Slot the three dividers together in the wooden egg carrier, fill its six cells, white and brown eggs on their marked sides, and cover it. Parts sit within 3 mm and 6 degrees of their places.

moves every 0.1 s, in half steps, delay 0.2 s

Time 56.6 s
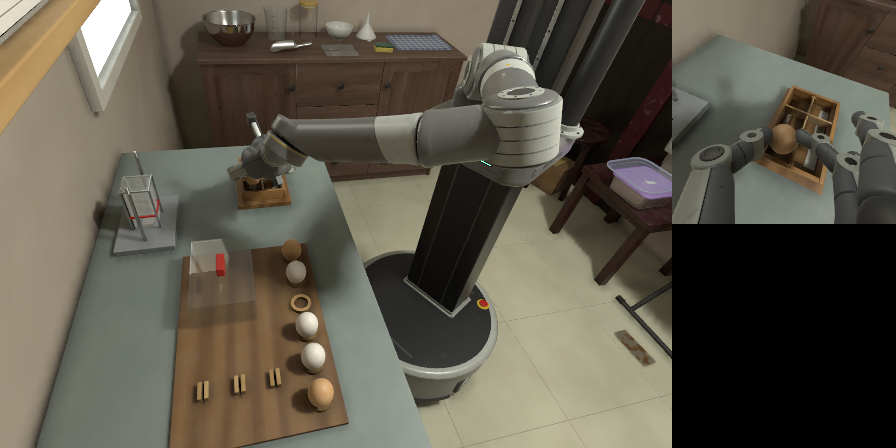C542 R457643459460568561582497558028t500474676i530597676m500525678r470602674e570562381

R500524500e494516500
R500514500t500508498i500499500m500487496r500505497e496510500
R500508500t500503499m500496499r500502499e498504500
R500506500t500499500i500501500m500501500r500501500e500500500
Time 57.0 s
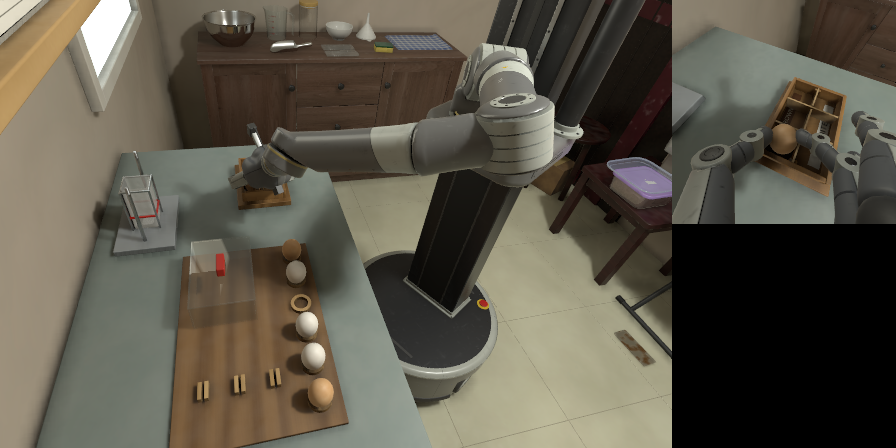C542 R457648459460568561582497557028t500474676i530597676m500525678r470602674e569565381

Rt500498500i500501500m500502500
Rt500497500m500503500
Rt500497500m500503500r500499501
Rt500497500i500505497r500503498
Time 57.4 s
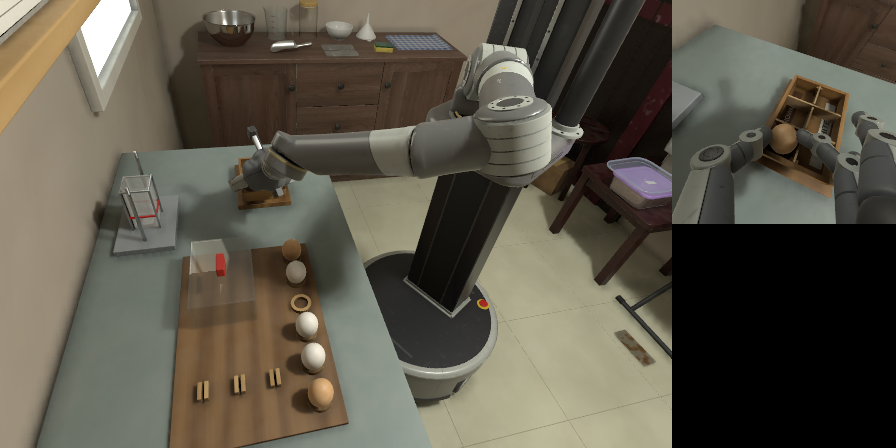C542 R457649459460568561582497558032t500472676i530597676m500527678r470602674e569565381

Ri500506497r500505497
R500496500i500515491r500508495
R500486500i500516490r500515490
R502476494i500515490r500510493
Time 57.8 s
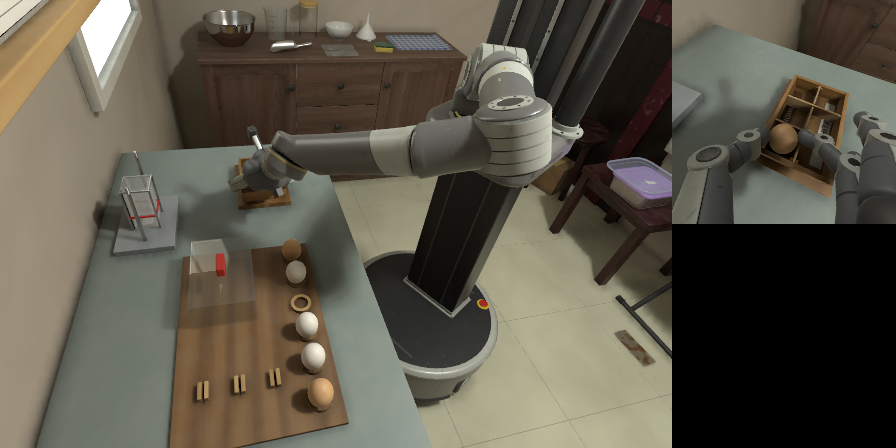C542 R457649459460568561582497558037t500469676i530601674m500529678r470603673e569565381

R505468484500498500500i500513490r500513489
R510466469500494500500t500499500i500510492m500501500
R520470443500488500500r500509492
R532476422500484500500
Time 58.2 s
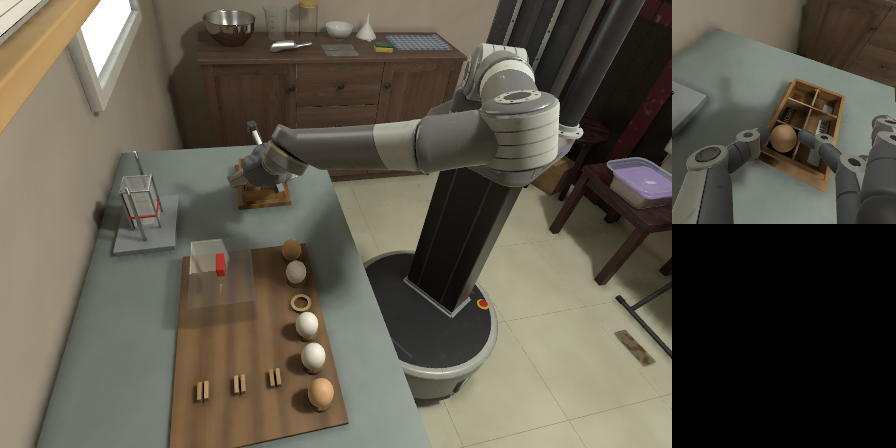C542 R458644456459568560581497559038t500469676i530619662m500529678r470615665e573561381

R541478411500482500500i500501499r500508494
R547478407500482500500
R551480408500482500500r500508493
R555484408500482502500i500502498r500504497
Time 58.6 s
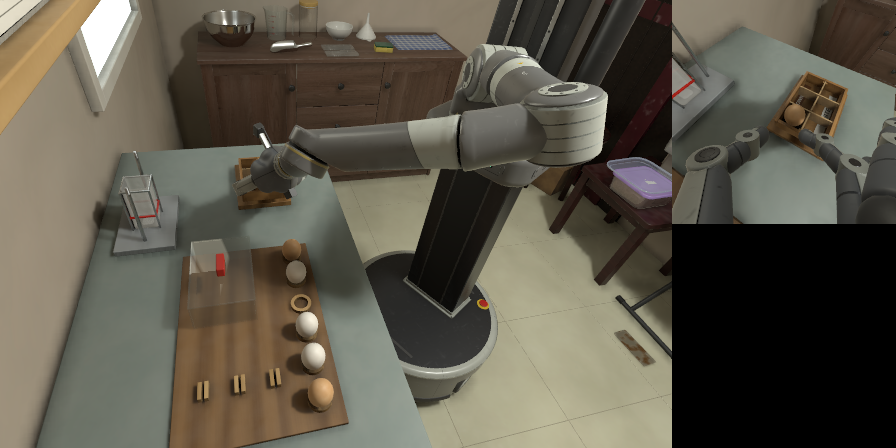C542 R465638438452569554573497568039t500468676i530624658m500530678r470620661e591557379

R559488410500482502500
R561492414500482500500
R560498422500484498500
R553506436500486500500
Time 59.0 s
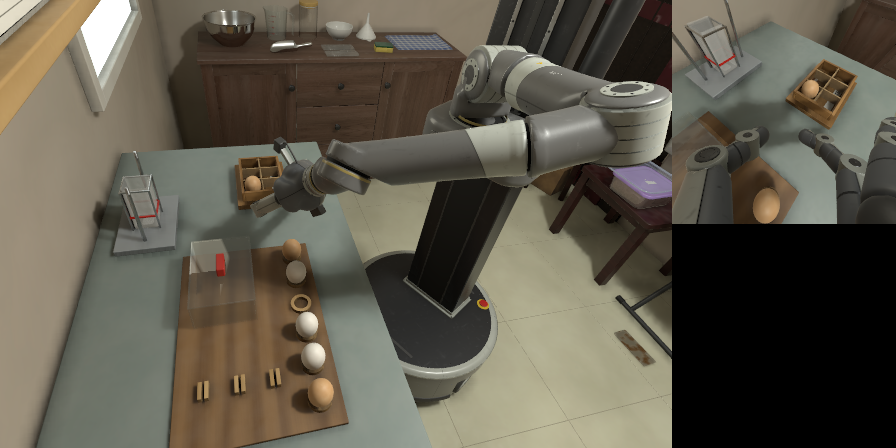C542 R477635418444568547562498578039t500468676i530623659m500530678r470625657e612556380

R538518455500490500500
R522522476
R509520491
R502514498
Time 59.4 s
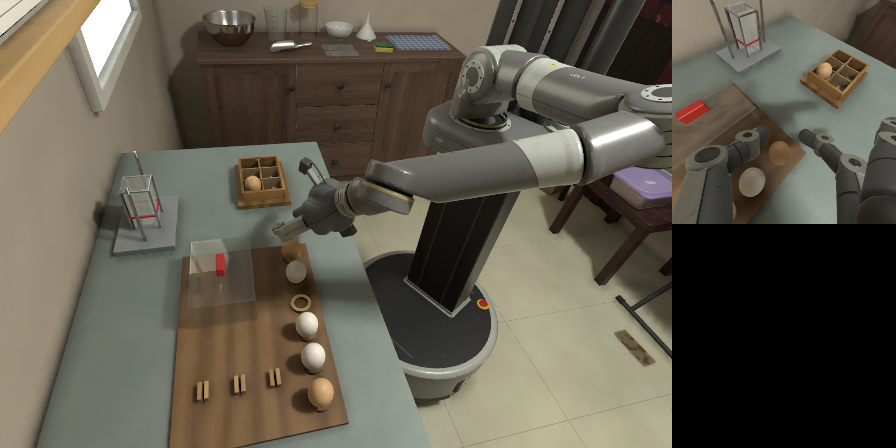C542 R488637405440568542555498583039t500468676i530623659m500530678r470625657e623559383

R500508500
R498504500
hold
R500502500500498500500
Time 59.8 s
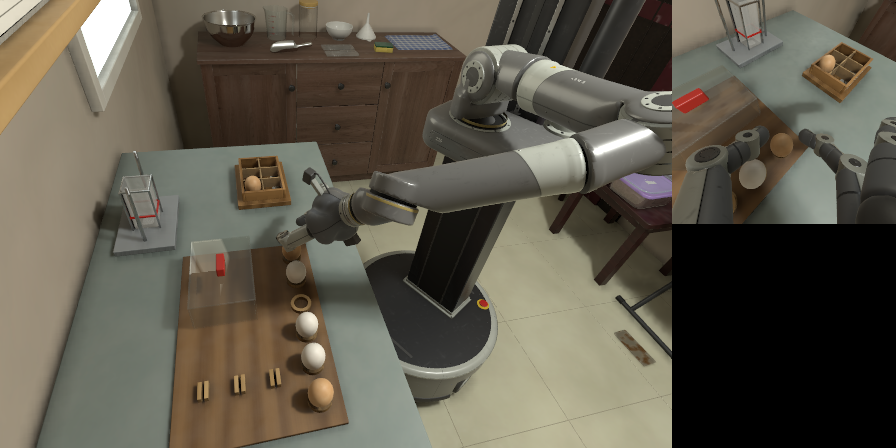C542 R488640404440568542555498583039t500468676i530623659m500530678r470625657e623560382

hold
hold
hold
R500510502
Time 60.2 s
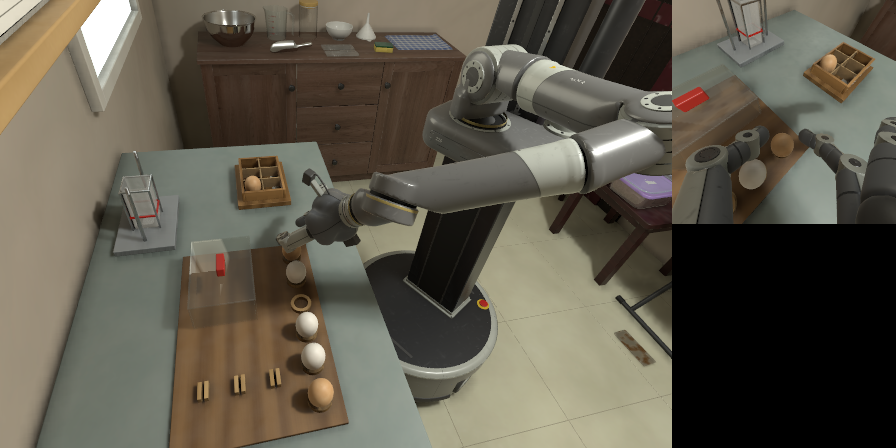C542 R488640404439568541554498584039t500468676i530623659m500530678r470625657e623560382

R500522502
R500538502e492512495
R500546500e490518493
R500538500e494518496
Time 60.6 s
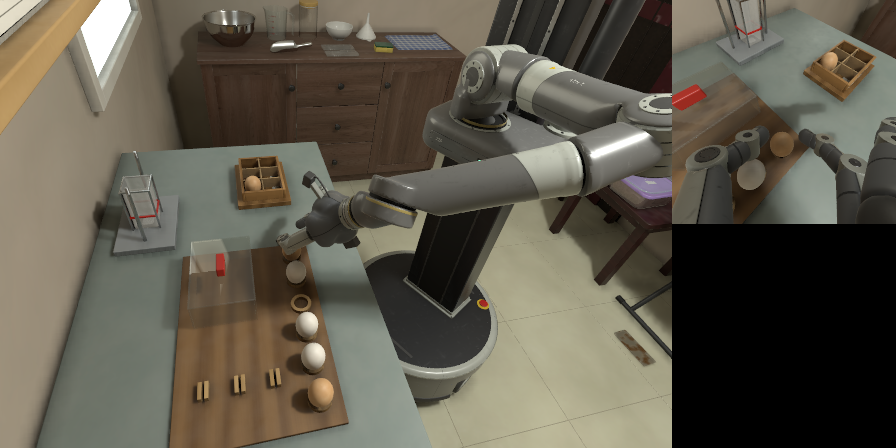C542 R488643405439568541555498584039t500468676i530623659m500530678r470625657e622562382

R500526500e496512498
R500514500e498510498
R500506500
hold
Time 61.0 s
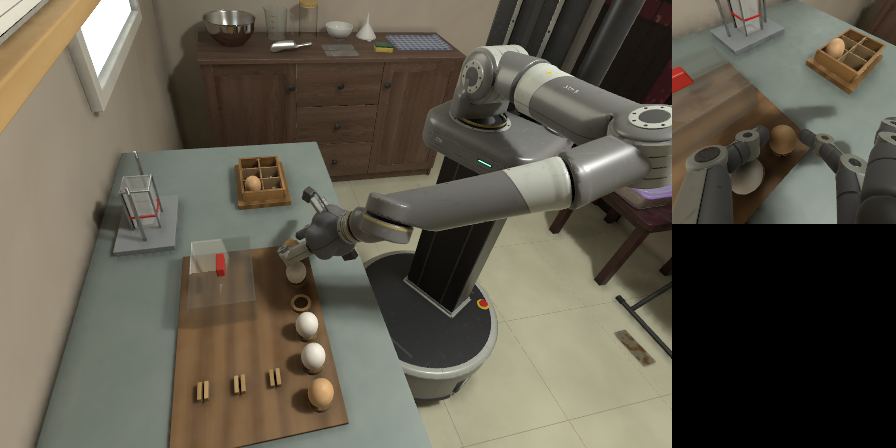C542 R488651405439568541554498584039t500468676i530623659m500530678r470625657e621566381

hold
Rt500505500i500502498m500495500
Rt500512500m500488500
Rt500503499i500501499m500495499r500499501
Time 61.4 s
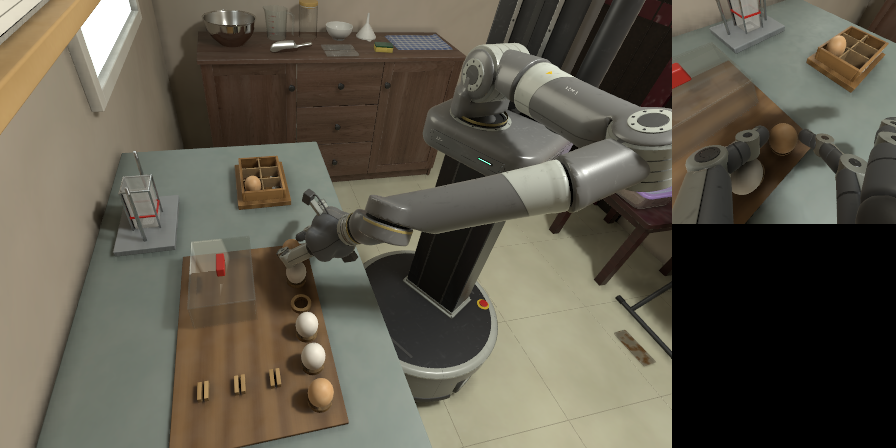C542 R488652405439568541554498584038t500468676i530623659m500530678r470625657e621566381

Rt500501500i500502498m500499500r500500499
Rt500502499m500494498r500499501
Rt500506498i500499500m500490497r500495504
Rt500509498i500495504m500487496r500492506
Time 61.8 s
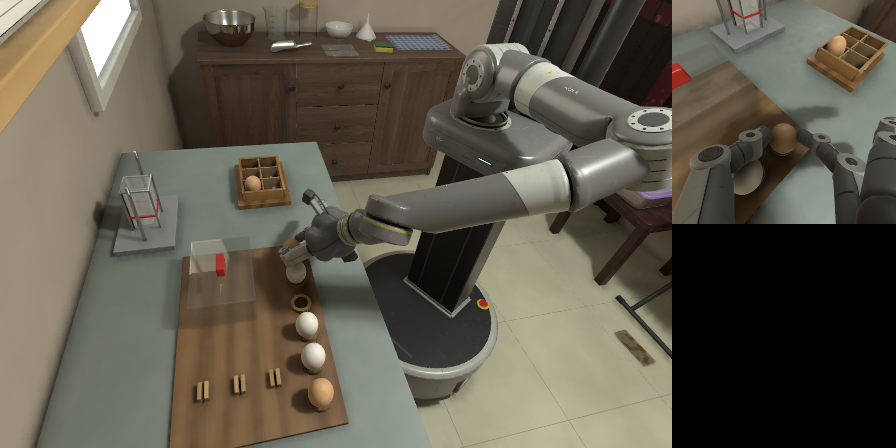C542 R488651405439568541554498584031t500471676i530621660m500526678r470624657e621566381

Rt500509497i500492506
Ri500494505r500492506
R500496500i500496503m500488496r500492505
R500490500i500498501r500492505
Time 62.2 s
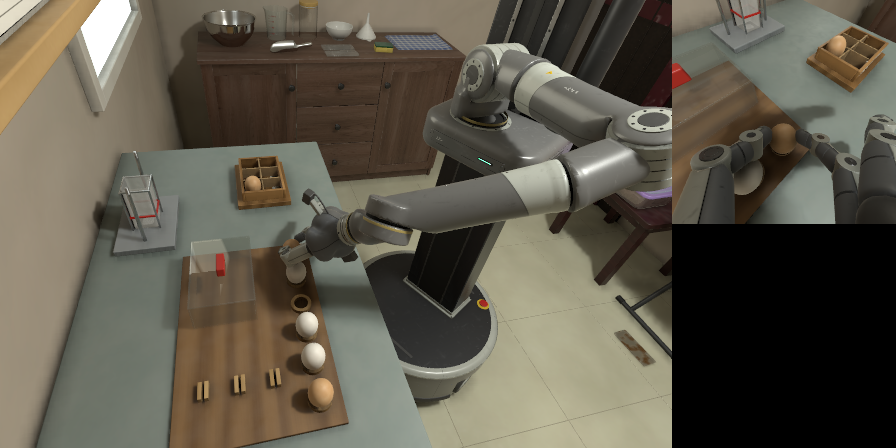C542 R488652405439568541554498584029t500473676i530611669m500525678r470616664e621566381

R500480500r500492505
R500472500r500493504
R500466500i500496502r500493504
R500466500i500494503r500493504
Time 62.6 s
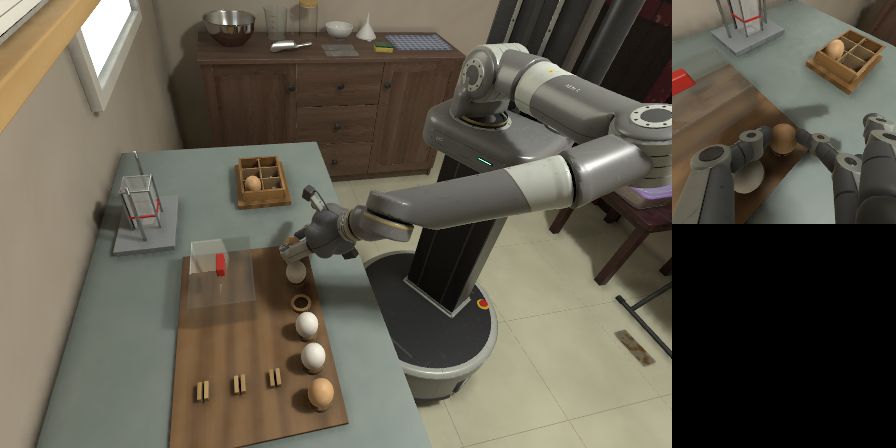C542 R488648405439568541554498584028t500473676i530608670m500525678r470606670e622564381

R500472500
R500484500i500494503r500495503
R500490500i500494503r500495503
R498494500
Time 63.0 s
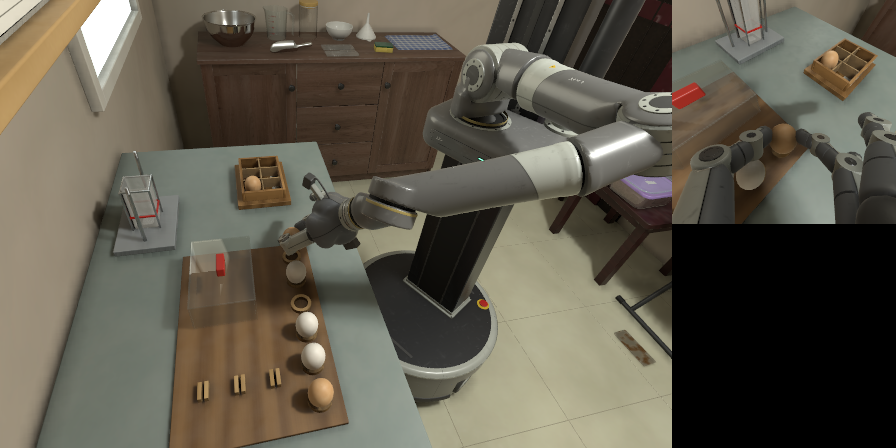C542 R488642405440568541554498584028t500473676i530602673m500525678r470600674e623560382

Ri500495502r500496502
R500498502
hold
hold
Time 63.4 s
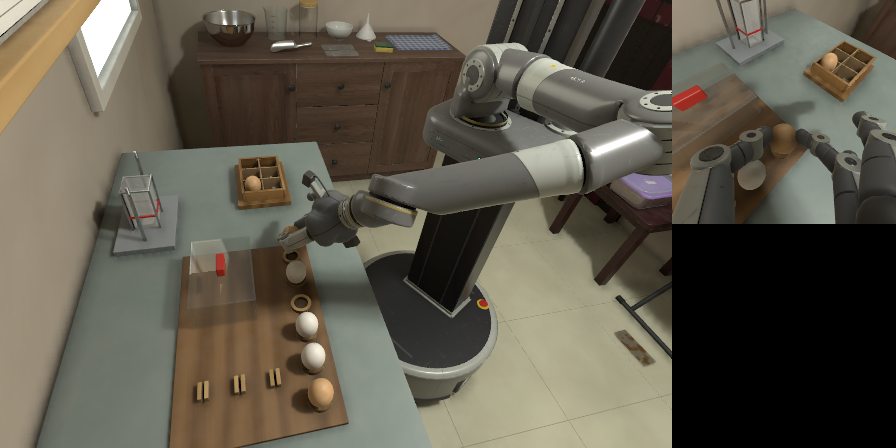C542 R488641405440568541554498584028t500473676i530596676m500525678r470595676e623560382

R496492504t500509497m500486495
R489484509500502500500t500511497i500499500m500484495
R476480526500506500500
R463480543500508500500
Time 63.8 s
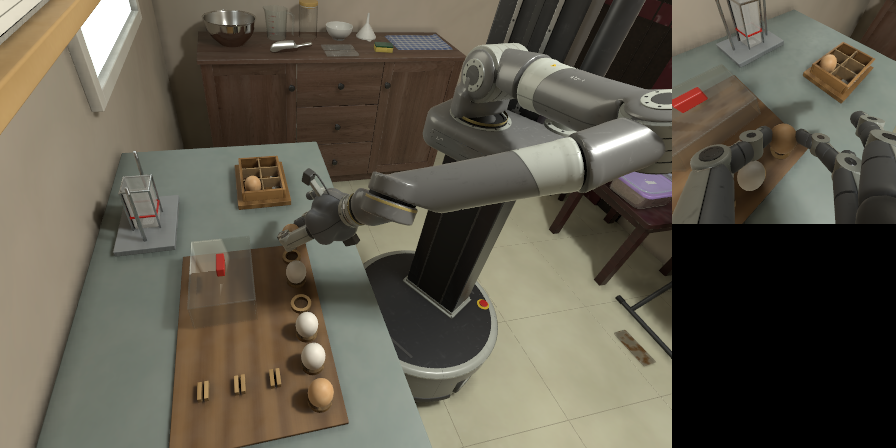C542 R487639406440568541555498584028t500473676i530595676m500524678r470595676e622559382

R451478560500510500500
R444478574500512500500
R444480582500514500500
R445482584500514500500
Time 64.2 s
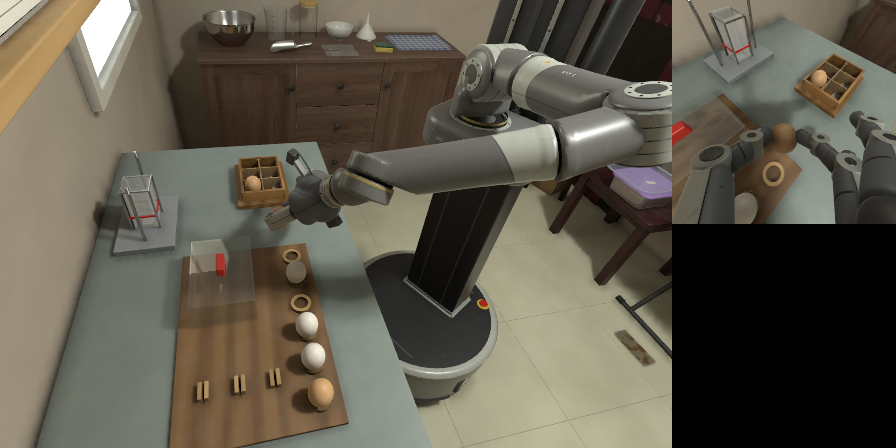C542 R477635418443568546561498579028t500473676i530594676m500525678r470595676e610555380

R447482586500514500500
R451482589500514500500e419480506
R455486589500516500500e421482508
R457488591500516502500
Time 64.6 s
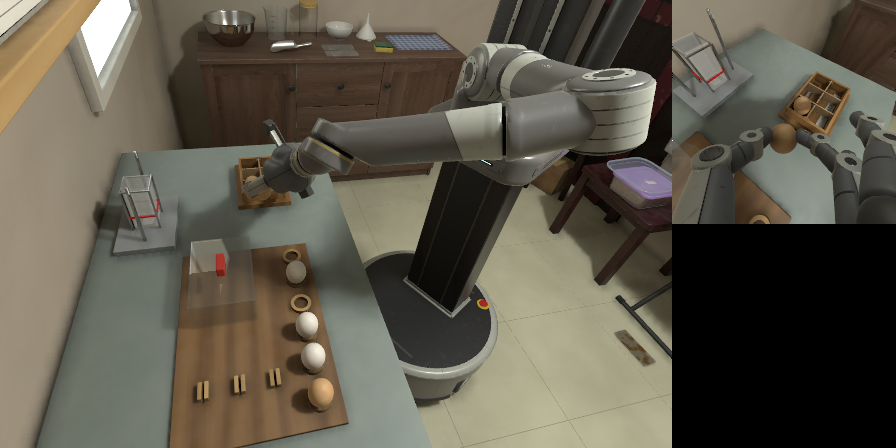C542 R466631438449568552569497572028t500473676i530594676m500525678r470595676e592551380

R459492593500514502500
R465500594500514500500
R471512586500514500500
R480524575502512500500
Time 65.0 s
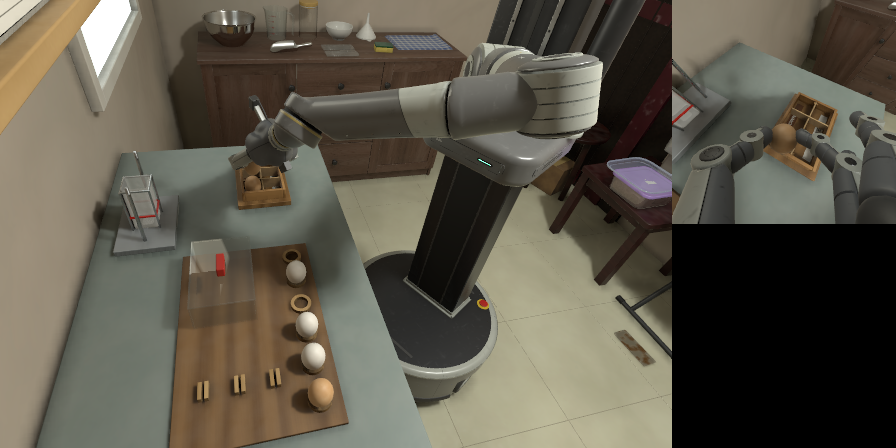C542 R457629459455569557578498563028t500473676i530594676m500525678r470595676e574549383

R490536553502508500500
R496542530
R497536512
R500526502
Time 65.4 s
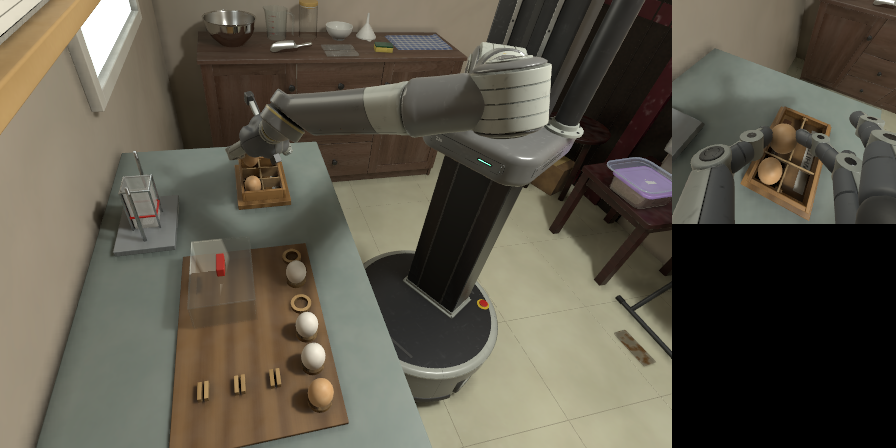C542 R454637471459568561581497558028t500473676i530594676m500525678r470595676e563553385

R502516498
R500508500
R500504500
R500504500
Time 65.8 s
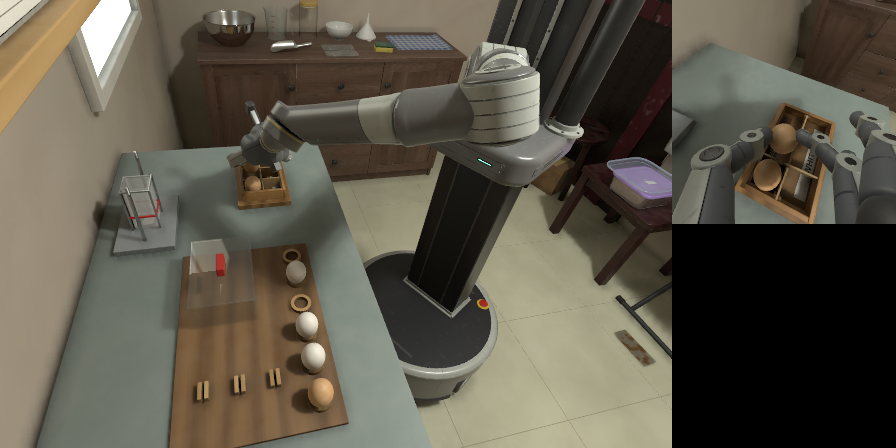C542 R454641471459568561581497558028t500473676i530594676m500525678r470595676e562556385

hold
hold
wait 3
R500510500500502500500
R498520498
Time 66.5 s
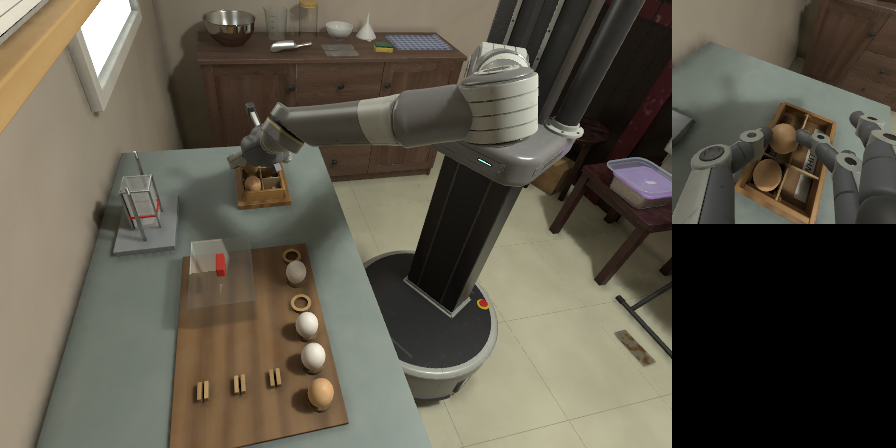C542 R454642471459568561581497558028t500473676i530594676m500525678r470595676e562556385

R498526498
R500528500
R500524500
R500516500t500508498m500487496
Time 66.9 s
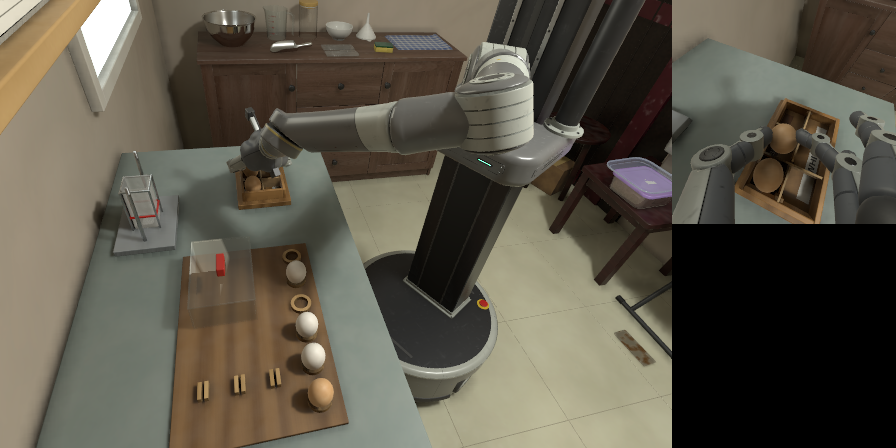C542 R454646471460568561582497557028t500473676i530594676m500525678r470595676e561560385

R500508500t500503499m500496499
R500504500t500499500m500501500
Rt500498500m500502500
Rt500497500m500503500
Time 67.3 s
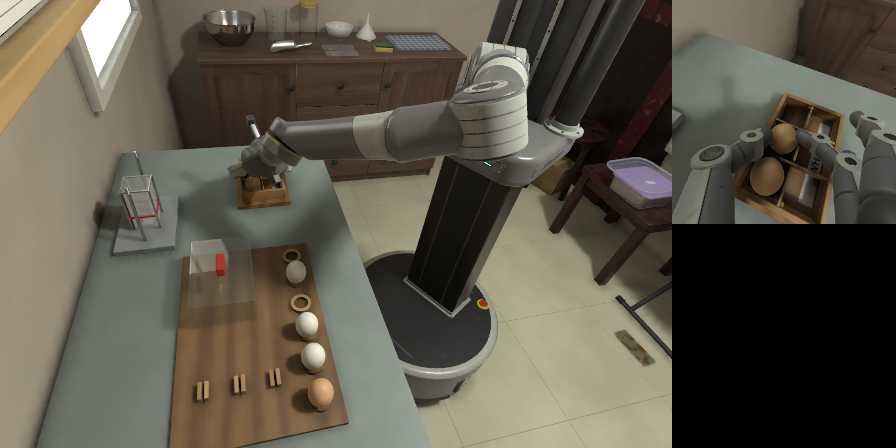C542 R454649471459568561582497557029t500473676i530594676m500525678r470595676e560561385

Rt500496500m500503500
Ri500502499m500503500r500502499
R500498500t500498500i500513494r500512494
R500490500i500520489r500520489
